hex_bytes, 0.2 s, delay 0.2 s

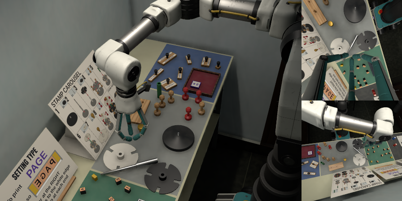R -103 960 811, 0 100 -1, 25 -1 -97, 11, tips 0 -19 201, 7 4 200, -7 4 199. Base. Camera 1140, -3 70 71, 100 4 0

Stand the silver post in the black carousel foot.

800800800800800800E988007D5804800800800800800800800800800
